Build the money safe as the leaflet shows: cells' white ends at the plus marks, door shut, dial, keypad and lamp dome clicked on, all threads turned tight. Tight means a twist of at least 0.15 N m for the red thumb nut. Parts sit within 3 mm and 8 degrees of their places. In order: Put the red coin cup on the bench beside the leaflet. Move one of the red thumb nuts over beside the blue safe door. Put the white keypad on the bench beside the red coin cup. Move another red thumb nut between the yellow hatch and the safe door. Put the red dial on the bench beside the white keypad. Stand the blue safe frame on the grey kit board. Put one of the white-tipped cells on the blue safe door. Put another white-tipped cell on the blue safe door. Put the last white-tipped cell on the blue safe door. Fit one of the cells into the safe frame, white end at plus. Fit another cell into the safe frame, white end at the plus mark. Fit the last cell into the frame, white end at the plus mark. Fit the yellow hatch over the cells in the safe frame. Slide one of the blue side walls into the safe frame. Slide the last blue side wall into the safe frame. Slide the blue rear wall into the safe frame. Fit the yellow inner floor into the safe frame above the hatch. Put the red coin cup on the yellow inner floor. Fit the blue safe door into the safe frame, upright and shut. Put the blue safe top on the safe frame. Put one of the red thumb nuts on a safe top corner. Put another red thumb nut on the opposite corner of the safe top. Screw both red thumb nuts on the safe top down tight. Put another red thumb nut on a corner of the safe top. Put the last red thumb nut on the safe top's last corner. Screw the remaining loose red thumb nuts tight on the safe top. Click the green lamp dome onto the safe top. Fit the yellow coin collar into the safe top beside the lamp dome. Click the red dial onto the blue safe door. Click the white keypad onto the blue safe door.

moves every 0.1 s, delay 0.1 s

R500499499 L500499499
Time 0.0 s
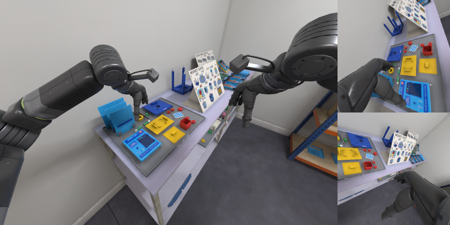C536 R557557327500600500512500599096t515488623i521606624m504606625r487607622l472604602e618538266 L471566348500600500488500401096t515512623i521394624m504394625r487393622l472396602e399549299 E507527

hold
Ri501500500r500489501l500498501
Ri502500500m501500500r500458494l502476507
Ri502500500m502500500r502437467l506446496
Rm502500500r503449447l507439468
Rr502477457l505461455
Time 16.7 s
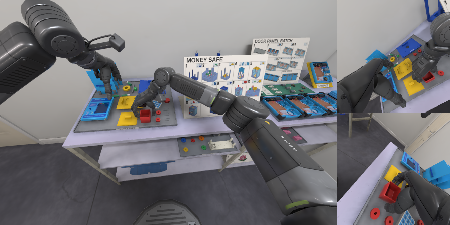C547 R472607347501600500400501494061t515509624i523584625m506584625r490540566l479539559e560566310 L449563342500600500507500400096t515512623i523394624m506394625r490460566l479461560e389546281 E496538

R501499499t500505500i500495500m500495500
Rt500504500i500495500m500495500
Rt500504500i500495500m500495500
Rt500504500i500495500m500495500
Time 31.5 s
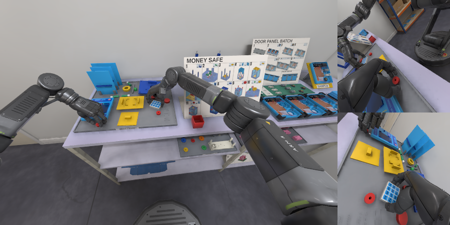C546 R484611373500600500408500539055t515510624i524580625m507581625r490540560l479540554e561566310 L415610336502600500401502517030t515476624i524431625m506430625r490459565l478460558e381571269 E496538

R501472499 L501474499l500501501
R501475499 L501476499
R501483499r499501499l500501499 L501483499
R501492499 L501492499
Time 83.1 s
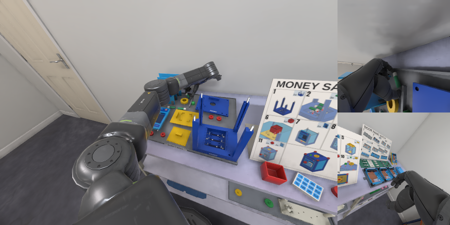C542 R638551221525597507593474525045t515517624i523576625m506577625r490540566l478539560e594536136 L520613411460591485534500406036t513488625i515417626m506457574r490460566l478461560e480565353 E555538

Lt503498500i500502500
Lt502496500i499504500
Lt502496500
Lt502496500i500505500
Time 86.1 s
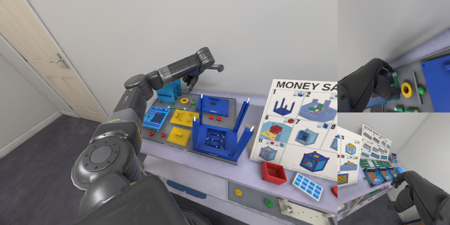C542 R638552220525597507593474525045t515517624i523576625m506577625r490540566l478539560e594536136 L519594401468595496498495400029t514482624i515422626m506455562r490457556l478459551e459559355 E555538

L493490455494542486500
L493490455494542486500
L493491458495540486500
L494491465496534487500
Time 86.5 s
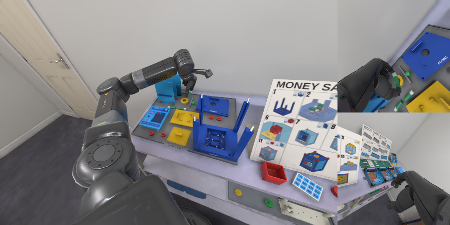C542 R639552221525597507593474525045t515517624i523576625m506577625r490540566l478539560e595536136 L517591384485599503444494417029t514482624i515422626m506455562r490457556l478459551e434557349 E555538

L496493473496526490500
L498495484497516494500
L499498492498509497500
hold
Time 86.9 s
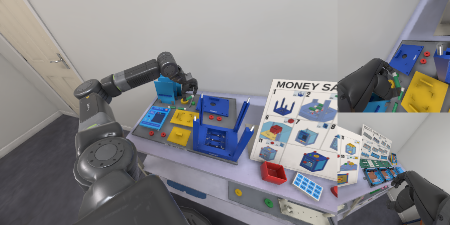C542 R639552221525597507593474525045t515517624i523576625m506577625r490540566l478539560e595536136 L516589374499600501418500443029t514482624i515422626m506455562r490457556l478459551e421553342 E555538

hold
hold
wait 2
L501499499
hold
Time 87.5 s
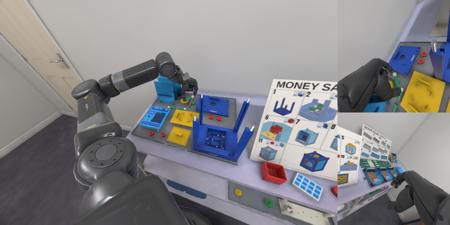C542 R639552221525597507593474525045t515517624i523576625m506577625r490540566l478539560e595536136 L516589373500600500416500446029t514482624i515422626m506455562r490457556l478459551e420553342 E555538

L502499498 B499501500
L503498498 B499502501
L503498498 B498503501
L504499499 B498503501
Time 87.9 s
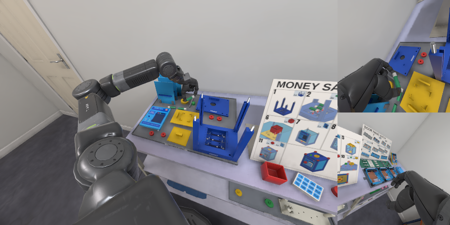C542 R639552221525597507593474525045t515517624i523576625m506577625r490540566l478539560e594536136 L517589372500600500416500446029t514482624i515422626m506455562r490457556l478459551e421553342 E555538

L505499498 B498504501
L506499497 B498504501
L507499496500501500500 B497504501
L508499496 B496505502
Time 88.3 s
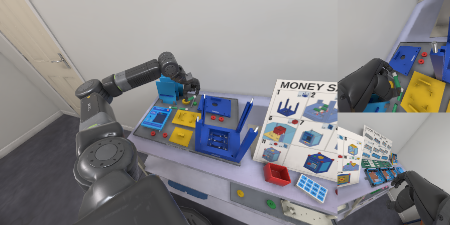C542 R639552221525597507593474525045t515517624i523576625m506577625r490540566l478539560e595536136 L519589372500600500416500445029t514482624i515422626m506455562r490457556l478459551e422554343 E555538

L508499496 B496506502
L509499496 B496506502
L510499496 B496506502
L512499495 B496507502
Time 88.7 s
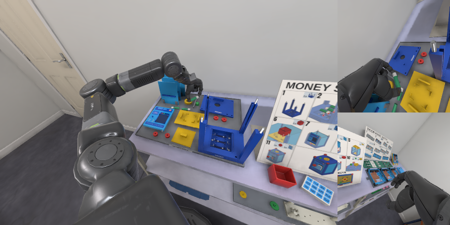C542 R639552221525597507593474525045t515517624i523576625m506577625r490540566l478539560e595536136 L522589371500600500416500446029t514482624i515422626m506455562r490457556l478459551e425555345 E555538

L512498494500501500500 B495508502
L513499494 B495508503
L513499494 B494509503
L514499494 B494509503
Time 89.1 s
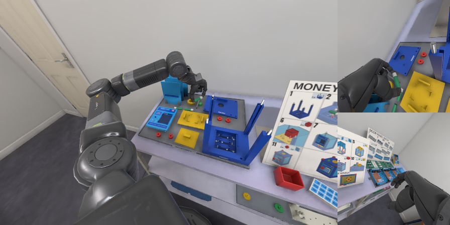C542 R639552221525597507593474525045t515517624i523576625m506577625r490540566l478539560e595536136 L527589369500600500415500447029t514482624i515422626m506455562r490457556l478459551e429556347 E555538

L514499494500501500500e513500506 B494509503
L515499494 B494510503
L517498492 B493511503
L516499492500501500500 B493511504
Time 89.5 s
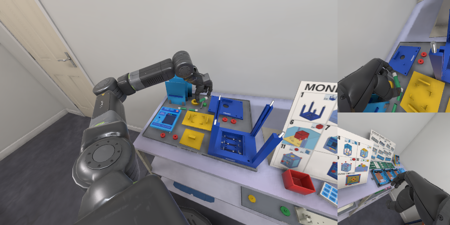C542 R639552221525597507593474525045t515517624i523576625m506577625r490540566l478539560e595536136 L533589367500600500415500448029t514482624i515422626m506455562r490457556l478459551e435556349 E555538

L517499492 B493511504
L518499492 B493511504
L519499492500501499500 B492512503
L518498492 B492512504
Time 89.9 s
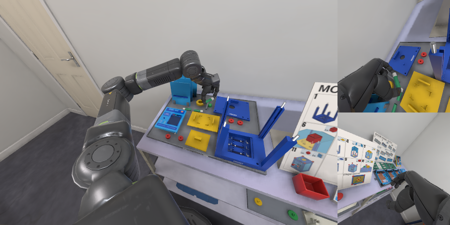C542 R639552221525597507593474525045t515517624i523576625m506577625r490540566l478539560e594536136 L541589363500600500414500448029t514482624i515422626m506455562r490457556l478459551e442558352 E555538

L518498491501501500500 B492512504
L519499491501501500500 B492513504
L520499490 B491513504
L521499491500501500500 B491513504
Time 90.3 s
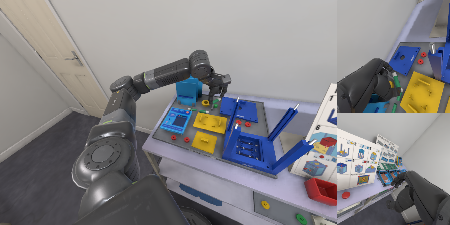C542 R639552221525597507593474525045t515517624i523576625m506577625r490540566l478539560e595536136 L547589360500600501414500450029t514482624i515422626m506455562r490457556l478459551e449559353 E555538

L520499490 B491514505
L522499489500501500500 B491514505
L521499490500501499500 B491514504
L522498489 B491514504
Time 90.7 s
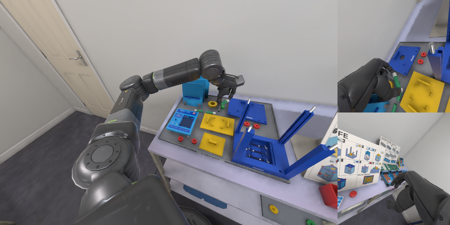C542 R639552221525597507593474525045t515517624i523576625m506577625r490540566l478539560e594536136 L556589357500600500413500451029t514482624i515422626m506455562r490457556l478459551e458560355 E555538

L522499489500501500500 B491515505
L522499489500501500500e524498500 B491515505
L522499489 B490514504
L522498490500501499500 B490514505
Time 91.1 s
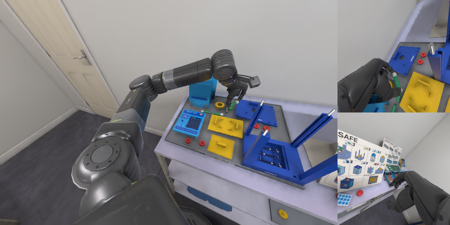C542 R639552221525597507593474525045t515517624i523576625m506577625r490540566l478539560e594536136 L566589352500600500412500452029t514482624i515422626m506455562r490457556l478459551e468560355 E555538

L522498488 B490515505
L522498489501501500500 B491515505
L522499489500502500500 B491515505
L523499489 B490515505
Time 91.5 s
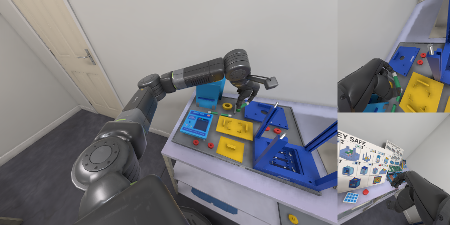C542 R638551221525597507593474525045t515517624i523576625m506577625r490540566l478539560e594536137 L575589348500600500412500453029t514482624i515422626m506455562r490457556l478459551e478560354 E555538

L522499489 B490515504
L522499487501501499500 B490515504
L521499488 B490515505
L522499488500501500500 B490515505
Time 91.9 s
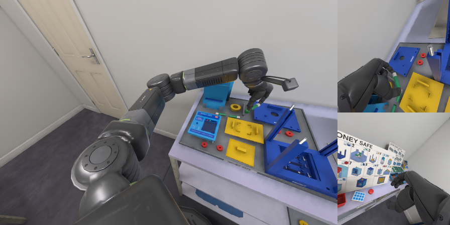C542 R638551220525597507593474525045t515517624i523576625m506577625r490540566l478539560e594536136 L582589344500600500411501454029t514482624i515422626m506455562r490457556l478459551e486560352 E555538

L522498489500501500500 B491515505
L522499489 B491515505
L521499489500501500500e522497491 B491514505
L521499488e521495491 B490514505
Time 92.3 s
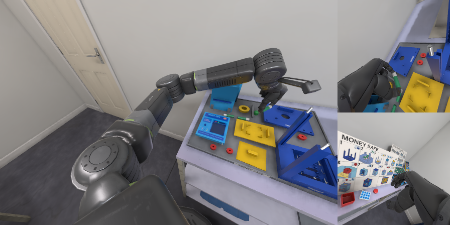C542 R638552220525597507593474525045t515517624i523576625m506577625r490540566l478539560e594536136 L591589340500600500410500456029t514482624i515422626m506455562r490457556l478459551e495560349 E555538

L520498488500501499500 B491514504
L520499488500501499500 B491514504
L520499489 B491514504
L520499489500501500500 B491514505
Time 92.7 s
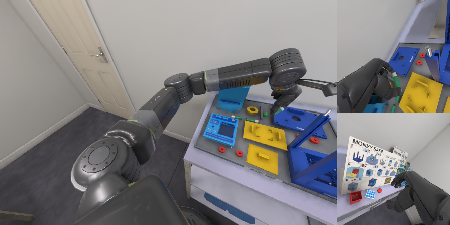C542 R638552220525597507593474525045t515517624i523576625m506577625r490540566l478539560e594536136 L600589335500600500410500457029t514482624i515422626m506455562r490457556l478459551e503559346 E555538

L519498489 B491513504
L518498490500501499500 B491513504
L518499489501501499500 B492513504
L517498490 B492513504
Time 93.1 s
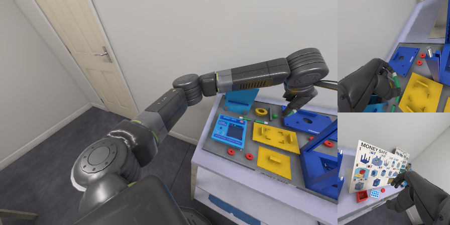C542 R638552220525597507593474525045t515517624i523576625m506577625r490540566l478539560e594536136 L608589331500600500409500458029t514482624i515422626m506455562r490457556l478459551e511558341 E555538

L517499491500501500500 B492512504
L517499490 B492512504
L516498490500501499500 B493511504
L516499490500501499500 B493511504
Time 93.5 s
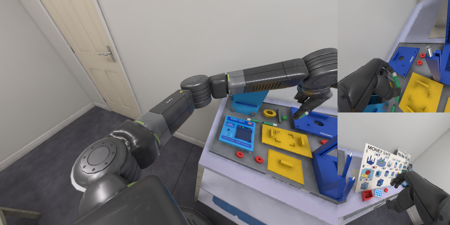C542 R638552220525597507593474525045t515517624i523576625m506577625r490540566l478539560e594536136 L615589327500600500409500459029t514482624i515422626m506455562r490457556l478459551e517557336 E555538

L515499491500501500500 B493511503
L513499491500501500500 B493510503
L513498491 B494510503
L513498492 B494509503
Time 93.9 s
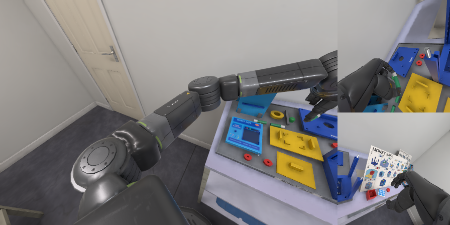C542 R638552221525597507593474525045t515517624i523576625m506577625r490540566l478539560e593536136 L622589323500600500408500460029t514482624i515422626m506455562r490457556l478459551e523557330 E555538

L512498493 B494509503
L511499493500501500500 B494509503
L510498493 B495508503
L510499494 B495507502
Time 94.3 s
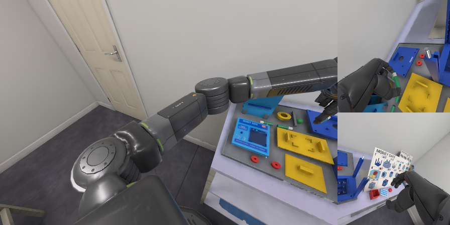C542 R638552221525597507593474525045t515517624i523576625m506577625r490540566l478539560e594536136 L627589320500600500408500461029t514482624i515422626m506455562r490457556l478459551e527556326 E555538

L510499494 B496507502
L509499494501501499500 B496507502
L507498495 B496506502
L506499495 B496506502
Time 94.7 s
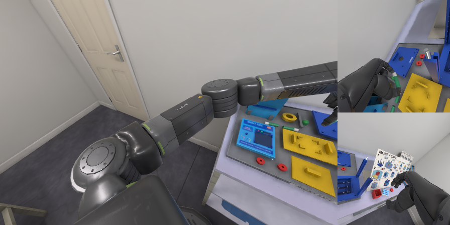C542 R638552221525597507593474525045t515517624i523576625m506577625r490540566l478539560e594536136 L631589318500600500408500462029t514482624i515422626m506455562r490457556l478459551e531555321 E555538

L505498495 B497505502
L505499497 B497504501
L505499497 B497504501
L504499497 B498504501
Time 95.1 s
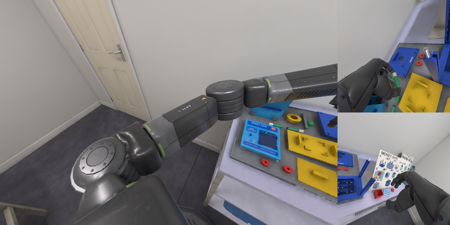C542 R638552221525597507593474525045t515517624i523576625m506577625r490540566l478539560e594536136 L634589316501600501407501462029t514482624i515422626m506455562r490457556l478459551e533555317 E555538

L502498497 B499503501
L502499498 B499502501
B499501501
L500498499 B499501500
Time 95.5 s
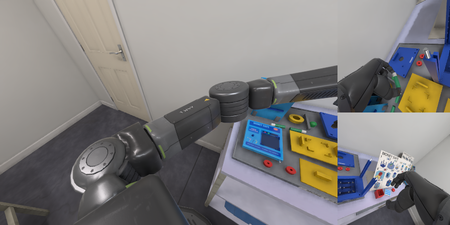C542 R638552221525597507593474525045t515517624i523576625m506577625r490540566l478539560e594536136 L636589315501600501407501462029t514482624i515422626m506455562r490457556l478459551e535554315 E555538

L499498499500501500500
hold
hold
L499499500
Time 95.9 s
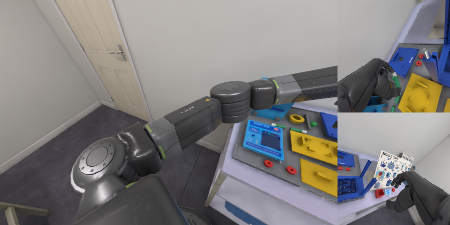C542 R638552221525597507593474525045t515517624i523576625m506577625r490540566l478539560e594536136 L636589315500600501407501463029t514482624i515422626m506455562r490457556l478459551e535554314 E555538

hold
hold
hold
E497500
E481500
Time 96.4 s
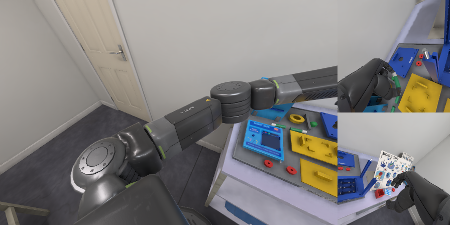C542 R638552221525597507593474525045t515517624i523576625m506577625r490540566l478539560e594536136 L636589315500600501407501463029t514482624i515422626m506455562r490457556l478459551e535554314 E555538

E452500
E417500
E387500
E369500
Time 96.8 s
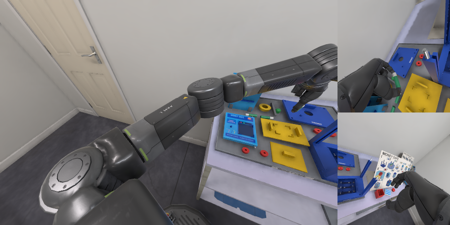C544 R637551252523597512585474545045t515517624i523576625m506577625r490540566l478539560e612535159 L614588343500600501418501443029t514482624i515422626m506455562r490457556l478459551e516553320 E542538

E364500
E374500
E398500
E433500
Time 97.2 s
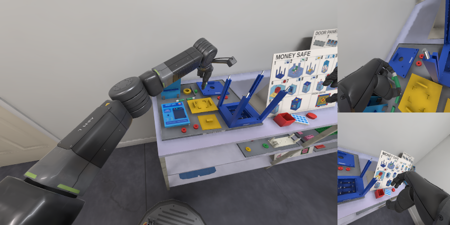C546 R604550321513597523548474584045t515517624i523576625m506577625r490540566l478539560e632535230 L536588386500600501460501408029t514482624i515422626m506455562r490457556l478459551e465553314 E510538

hold
hold
hold
hold
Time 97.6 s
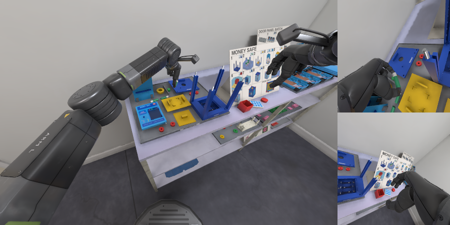C547 R587550337509597524534474591045t515517624i523576625m506577625r490540566l478539560e630535252 L509588390500600501476501403029t514482624i515422626m506455562r490457556l478459551e451552307 E500538

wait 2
L490501484500506500500
L480502469500512500500
L471504458499516500500
L467504450499519500500
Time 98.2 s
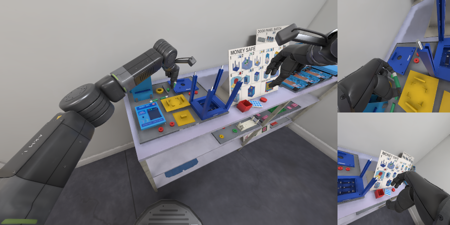C547 R587550337509597524533474591045t515517624i523576625m506577625r490540566l478539560e630535252 L506588385499600501470501405029t514482624i515422626m506455562r490457556l478459551e441555307 E500538

L465506443499522500500e432517484
L462506439499524500500
L461506438498525500500
L461506438498525500500
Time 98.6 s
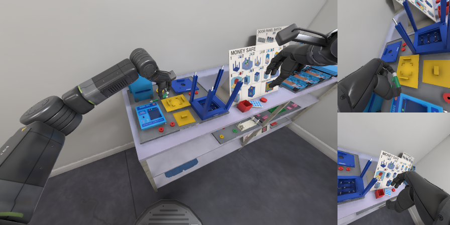C546 R587550337509597524533474591045t515517624i523576625m506577625r490540566l478539560e631535252 L491591362499600501442501419029t514482624i515422626m506455562r490457556l478459551e410564300 E500538

L462507440498524500500
L465510444498522500500
L470514452498519500500
L481518470499513500500e477506479
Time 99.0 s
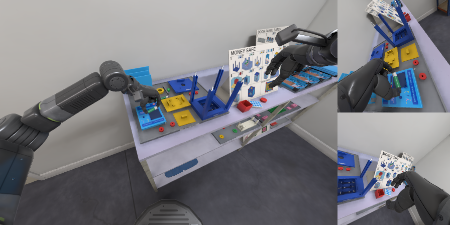C546 R587550337509597524533474591045t515517624i523576625m506577625r490540566l478539560e631535252 L479594342499600500422500437029t514482624i515422626m506455562r490457556l478459551e395568290 E500538

L491519486499506500500
L498514496
L500508498
hold
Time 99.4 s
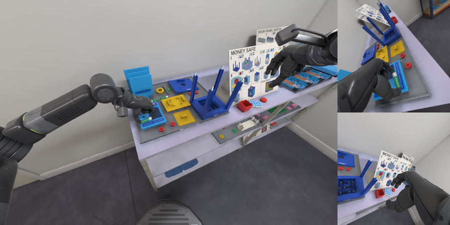C546 R587550338509597524533474591045t515517624i523576625m506577625r490540566l478539560e631535253 L474601335499600500415499447029t514482624i515422626m506455562r490457556l478459551e389570284 E500538

hold
L499499499
hold
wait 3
L498499499
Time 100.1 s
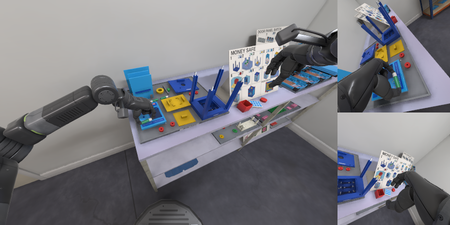C547 R587550337509597524533474591045t515517624i523576625m506577625r490540566l478539560e631535252 L474602334499600499415499447029t514482624i515422626m506455562r490457556l478459551e389570284 E500538

hold
hold
hold
L500504500500501500500
L500509501
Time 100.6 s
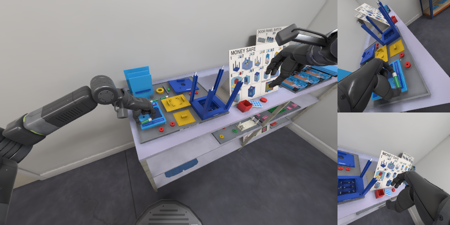C547 R587550337509597524533474591045t515517624i523576625m506577625r490540566l478539560e631535252 L474602334499600499415499447029t514482624i515422626m506455562r490457556l478459551e388570284 E500538

L500511500
L500507500
L500503499
L500500499500500500500t501489498i500511498
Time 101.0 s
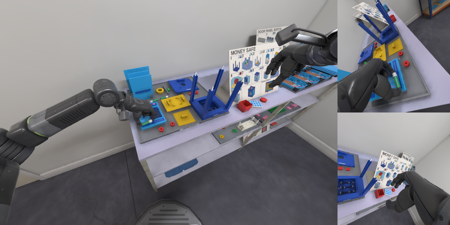C547 R587550337509597524533474591045t515517624i523576625m506577625r490540566l478539560e631535252 L474605335499600499415499447029t514482624i515422626m506455562r490457556l478459551e389572283 E500538

Lt500496500i500504500
Lt500501500i500499500
Lt500501500i501499500
Lt500502500i500498500
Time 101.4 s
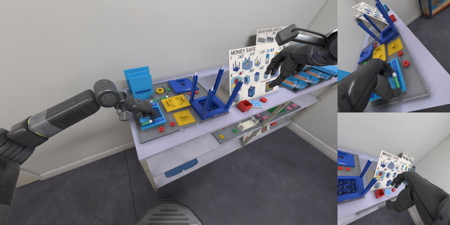C546 R587550337509597524533474591045t515517624i523576625m506577625r490540566l478539560e631535253 L474606335499600499415499447031t514484625i515421626m506455562r490457556l478459551e389572283 E500538

Lt500502500i500498500
Lt500506500i500495500m500501502r500501501l500501501
Li500495500m500501505r500501502l501502503
Lt501503500i500497500m500501506r500502506l501502505
